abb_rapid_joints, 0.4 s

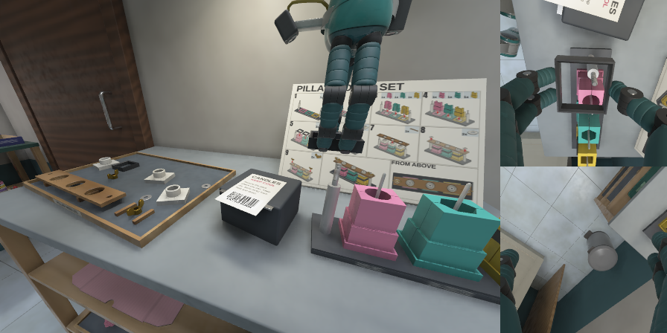R joints 98 99 -54 118 119 -107 -16, 331 -335 316, 0 0 -100, 42 91 0, 126, tips 0 -75 146, 12 74 147, -12 74 147. L joints 104 58 -76 111 -77 88 94, 413 116 182, -1 1 -100, 94 33 0, 48, tips 0 33 145, 12 -33 147, -12 -33 147. Torso joints 472. Base. Head 40 22. Camera 179 60 221, 71 60 -37, 64 -76 0
T_ROB_R: MoveAbsJ [97.7,98.9,-53.9,118.1,119.5,-107.0,-16.2], vmax, fine, tool0;
T_ROB_R: g_MoveTo 126.1;
T_ROB_R: Set_thumb [0.0,-74.9,145.6];
T_ROB_R: Set_index [11.5,73.6,146.7];
T_ROB_R: Set_middle [-11.5,73.6,146.7];
T_ROB_L: MoveAbsJ [104.0,58.0,-76.1,111.0,-76.9,88.2,94.4], vmax, fine, tool0;
T_ROB_L: g_MoveTo 48.3;
T_ROB_L: Set_thumb [0.0,32.7,145.4];
T_ROB_L: Set_index [11.5,-32.7,147.1];
T_ROB_L: Set_middle [-11.5,-32.7,146.9];
Set_torso [472.2];
Set_base [0.0,0.0,0.0];
Set_head [40.1,21.9];

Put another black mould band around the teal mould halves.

T_ROB_R: MoveAbsJ [97.7,99.0,-53.9,118.1,119.5,-106.9,-16.2], vmax, fine, tool0;
T_ROB_L: MoveAbsJ [107.8,37.7,-77.2,88.9,-78.2,89.3,93.9], vmax, fine, tool0;
T_ROB_L: g_MoveTo 33.3;
T_ROB_L: Set_thumb [0.0,22.9,143.6];
T_ROB_L: Set_index [11.5,-24.9,146.0];
T_ROB_L: Set_middle [-11.5,-24.9,145.8];
Set_base [0.1,-0.1,0.0];
